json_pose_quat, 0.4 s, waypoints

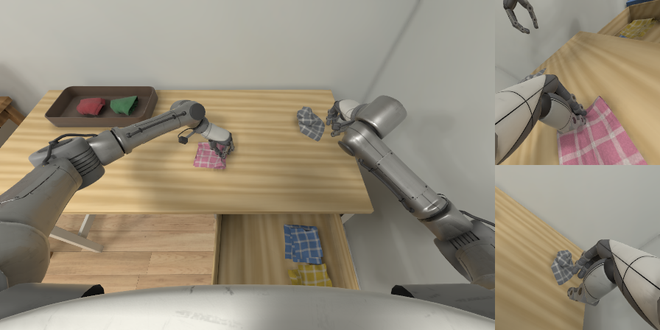R 626 -288 1003, 18 0 -98, 98 0 18, 28, tips 15 29 134, 25 73 135, 7 73 136, -11 73 132. L 636 99 837, 0 -3 -100, 7 100 -3, 0, tips 17 -41 134, 25 -54 135, 6 -57 134, -11 -52 131. Base. Head 0 56. Camera 126 -1 1520, 56 0 -83, 0 -100 0
{"right": {"position": [0.626, -0.288, 1.003], "rotation": [0.064, 0.703, 0.705, 0.063], "gripper": 0.028, "thumb": [0.015, 0.029, 0.134], "index": [0.025, 0.073, 0.135], "middle": [0.007, 0.073, 0.136], "ring": [-0.011, 0.073, 0.132]}, "left": {"position": [0.636, 0.099, 0.837], "rotation": [0.002, -0.035, -0.999, 0.013], "gripper": 0.000, "thumb": [0.017, -0.041, 0.134], "index": [0.025, -0.054, 0.135], "middle": [0.006, -0.057, 0.134], "ring": [-0.011, -0.052, 0.131]}, "base": [0.000, 0.000, 0.000], "head": [0.001, 0.976]}

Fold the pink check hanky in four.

{"right": {"position": [0.626, -0.287, 1.003]}, "left": {"position": [0.636, 0.100, 0.838], "rotation": [0.003, -0.035, -0.999, 0.013], "thumb": [0.019, -0.057, 0.129], "index": [0.022, -0.046, 0.132], "middle": [0.006, -0.055, 0.133], "ring": [-0.011, -0.051, 0.131]}}
